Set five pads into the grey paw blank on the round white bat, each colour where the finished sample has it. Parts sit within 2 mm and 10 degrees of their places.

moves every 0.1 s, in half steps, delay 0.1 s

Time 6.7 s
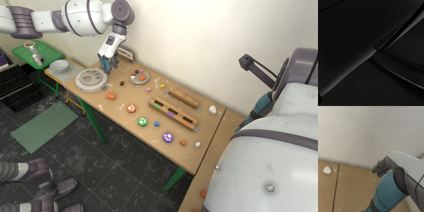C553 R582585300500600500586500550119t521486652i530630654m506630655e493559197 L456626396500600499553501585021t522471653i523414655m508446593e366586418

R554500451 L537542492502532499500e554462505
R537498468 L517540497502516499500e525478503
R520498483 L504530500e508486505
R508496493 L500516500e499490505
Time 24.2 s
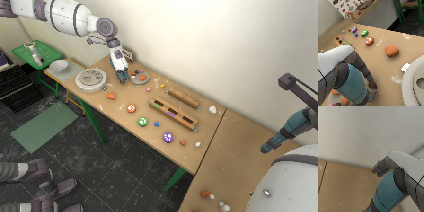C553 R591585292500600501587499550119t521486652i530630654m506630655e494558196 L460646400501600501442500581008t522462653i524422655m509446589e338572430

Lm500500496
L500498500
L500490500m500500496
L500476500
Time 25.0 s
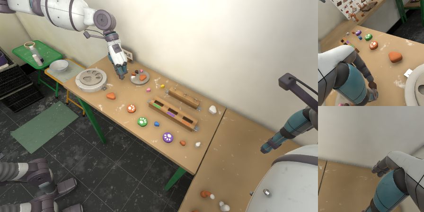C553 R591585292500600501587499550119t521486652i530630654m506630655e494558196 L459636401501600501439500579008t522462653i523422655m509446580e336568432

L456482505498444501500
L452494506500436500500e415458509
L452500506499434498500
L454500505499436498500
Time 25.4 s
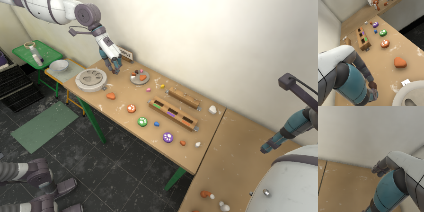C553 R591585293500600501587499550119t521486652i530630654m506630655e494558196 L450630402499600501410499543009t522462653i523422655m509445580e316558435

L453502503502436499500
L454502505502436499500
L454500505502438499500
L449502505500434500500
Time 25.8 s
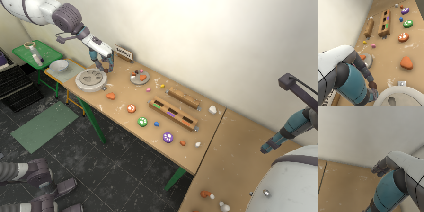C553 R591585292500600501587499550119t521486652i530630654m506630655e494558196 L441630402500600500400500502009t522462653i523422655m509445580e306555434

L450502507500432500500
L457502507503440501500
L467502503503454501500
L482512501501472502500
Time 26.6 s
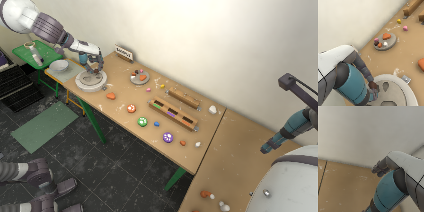C553 R591585292500600501587499550119t521486652i530630654m506630655e494558196 L428633403501600500417500444009t522462653i523422655m509445580e299558431

L500504500
hold
hold
L502504499500498500500e507500503
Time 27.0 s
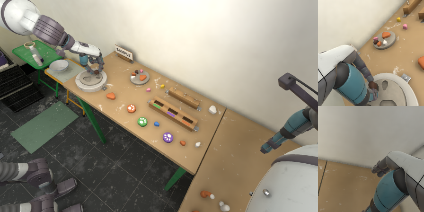C553 R591585292500600501587499550119t521486652i530630654m506630655e494558196 L428635403500600500417500444009t522462653i523422655m509445580e299558431

L503510501500496500500
L503510501
L500508500
L499508498
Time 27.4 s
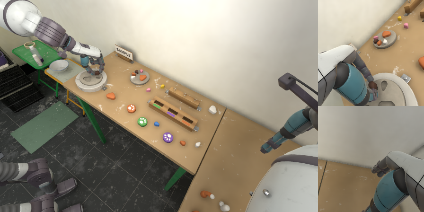C553 R591584292500600501587499550119t521486652i530630654m506630655e494558196 L428637404500600500418500443009t522462653i523422655m509445580e300559431

L500506500
hold
hold
L500502500
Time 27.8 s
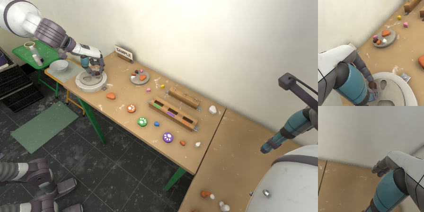C553 R591585292500600501587499550119t521486652i530630654m506630655e494558196 L428637403500600500418500443009t522462653i523422655m509445580e301560431

hold
Lt500496499i500505499
Lt500501500i500501500
L500500500i500499500
Lt500501500
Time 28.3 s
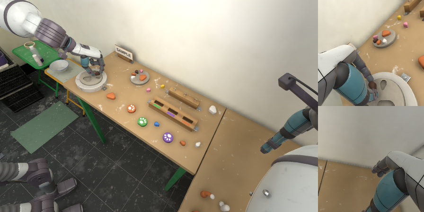C553 R591585292500600501587499550119t521486652i530630654m506630655e494558196 L428637403500600500418500443010t522463653i523421655m509445580e301560431

R500500500 Lt500501500i500499500
Lt500502500
Lt500506500i499495499m500500501
Lt500510500i499492499m500501506
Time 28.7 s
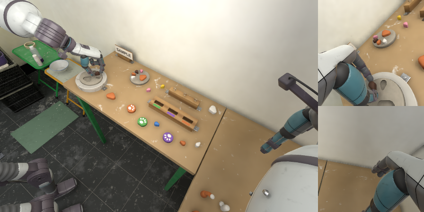C553 R591585292500600501587499550119t521486652i530630654m506630655e494558196 L428637403500600500418500443013t521466653i523419655m509445580e301560431

Lt500510500m500501505
Lt500506500m500500508
Lt500501500m500500507
Lt500498500m500500507
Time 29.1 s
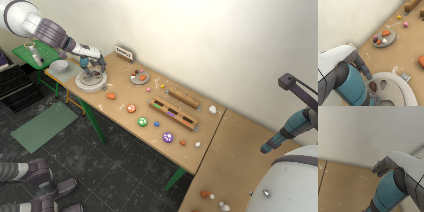C553 R591585292500600501587499550119t521486652i530630654m506630655e494558196 L428637403500600500418500443025t521475653i522412654m509446587e301560431

L500496500t500497500m500500503
L500486500m500500502
L500472500
L503460498
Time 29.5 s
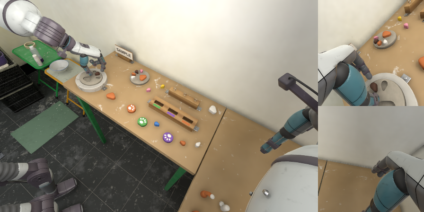C553 R591585292500600501587499550119t521486652i530630654m506630655e494558196 L428634403501600500418501443023t521472653i522412654m509446592e300558431

L512464488500504500500t500498500i500502500
L526480477500508500500i500501500
L547494462500514500500t500494499i500504499m500500498
L564500447501520502500t500499500i500501500m500499500
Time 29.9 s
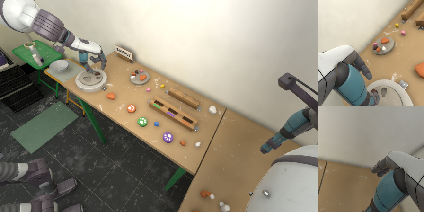C553 R591585292500600501587499550119t521486652i530630654m506630655e494558196 L434629398501600500415501448019t522469653i522413654m509446592e305562431

L574500437501522502500t500499500e578554493
L578500432500524500500t500497500i500503500m500500499e584550492
L580498431499526498500t500501500i500501500m499500501
L579502429500526500500t500499500i500501500m499500500
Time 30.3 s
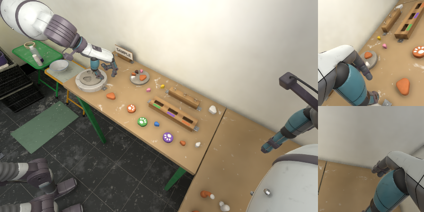C553 R591585292500600501587499550119t521486652i530630654m506630655e494558196 L449629386500600501407500462016t522467653i523415654m509446592e319571430

L581498433499524498500t500503500i500499500m500500501
L580500431499524498500e590532479
L580500431500524500500
L580498431499526498500
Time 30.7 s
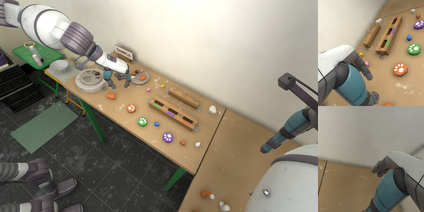C553 R591585292500600501587499550119t521486652i530630654m506630655e494558196 L466629371500600501402500480019t521469653i523415654m509446592e339580426

L578502432499526498500
L579500434499524498500
L580498431499524498500e591508469
L580500431500524500500e591502469
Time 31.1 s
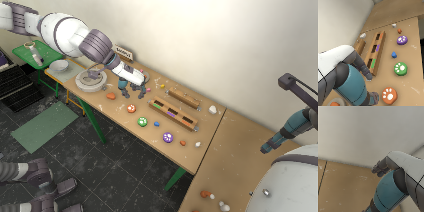C553 R591585292500600501587499550119t521486652i530630654m506630655e494558196 L484629356500600500400500499019t521470653i523414654m509446592e359586420

L580498431501524497500
L578500432499526498500
L578500432499526498500
L578498432499524498500
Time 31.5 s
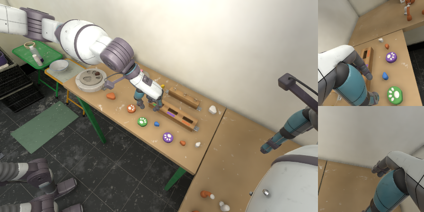C553 R591585292500600501587499550119t521486652i530630654m506630655e494558196 L504629339500600501402500521019t521470653i523414654m509446592e384586409

L578500432499524498500e583488452
L581498433499524498500
L581500433499524498500
L578500432499524498500
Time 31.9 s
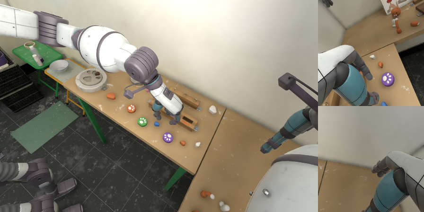C553 R591585292500600501587499550119t521486652i530630654m506630655e494558196 L522629324500600500408499539019t521470653i523414654m509446592e403583397

L572504438499524498500
L565512445499520498500
L548526459501514497500
L529544475501508497500e522506466
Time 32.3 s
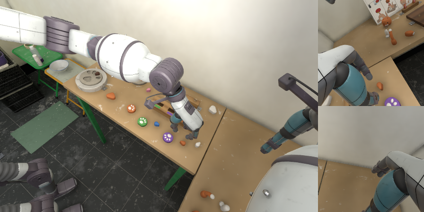C553 R591585292500600501587499550119t521486652i530630654m506630655e494558196 L536632312500600500415500553019t521470653i523414654m509446592e417581384

L513548490499504498500
L503534501
L498518501
hold
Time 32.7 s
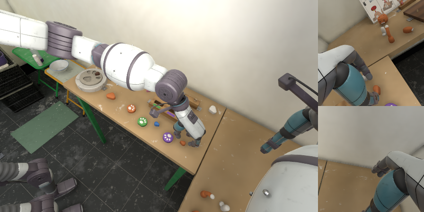C553 R591585292500600501587499550119t521486652i530630654m506630655e494558196 L538639311500600500416500554019t521470653i523414654m509446592e417583381

hold
hold
hold
L502506503500498500500
L503512505
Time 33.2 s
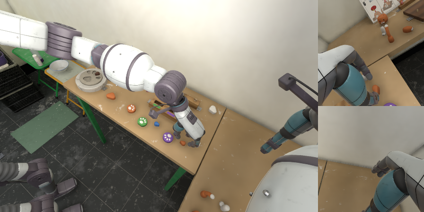C553 R591585292500600501587499550119t521486652i530630654m506630655e494558196 L538640311501600500416500554019t521470653i523414654m509446592e417583381

L504520502500498500500
L502524499
L499522498
L498516501t500499500
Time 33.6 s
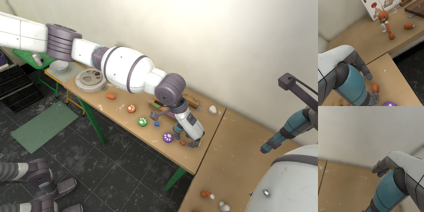C553 R591585292500600501587499550119t521486652i530630654m506630655e494558196 L538644311500600500415500553019t521470653i523414654m509446592e417585379

L500508500t500495500i500503500
L500504500t500492501i501506501
Lt500490501i501509501
Lt500499500i500501500
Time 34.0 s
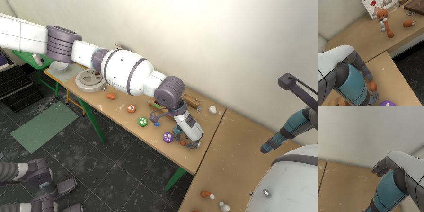C553 R591585292500600501587499550119t521486652i530630654m506630655e494558196 L538646311501600500415500553014t522466653i523417655m509446592e416586379

Lt500494498i500505498m500500498
Lt501491497i501509497m500501496
hold
L500490500m500500496
